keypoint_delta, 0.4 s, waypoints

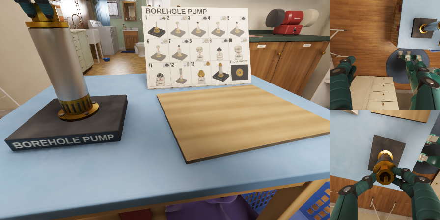R -203 -26 284, -1 100 0, 43 1 -90, 29, tips 0 -24 145, 12 24 146, -12 21 145. L -536 -285 82, 0 100 0, 99 0 13, 126, tips 0 75 145, 12 -74 147, -12 -74 147. Base. Head -8 31. Camera 208, 0 52 86, 100 0 0

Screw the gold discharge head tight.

R501500501538500486465499513t500521493i500483496m500487497 L500500500 B500500500
